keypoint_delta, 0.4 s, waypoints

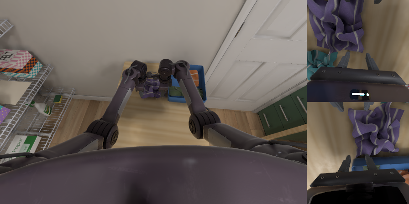R 61 652 438, 0 100 0, 10 0 100, 45. L -72 669 453, 0 100 0, -13 0 -99, 50. Base. Camera 1488, 0 87 49, 100 0 0

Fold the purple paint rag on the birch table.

R502518499501500506499500493 L503511498502500507500500494 B500500500
